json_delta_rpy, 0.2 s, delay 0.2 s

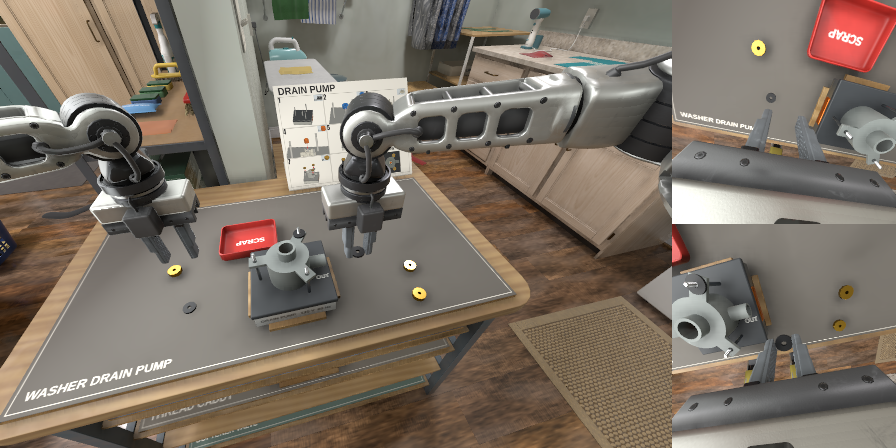R 412 -106 141, 0 0 -100, 7 -100 0, 23. L 452 191 146, 0 0 -100, 8 -100 0, 34. Base. Camera 122 -15 467, 73 -13 -67, -18 -98 0

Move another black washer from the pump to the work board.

{"right": {"position": {"x": 3.6, "y": -24.3, "z": -35.6}, "grip": 0.16}, "left": {"position": {"x": 11.2, "y": -45.1, "z": 1.7}, "rotation": {"roll": 0.2, "pitch": 0.1, "yaw": 0.0}}}
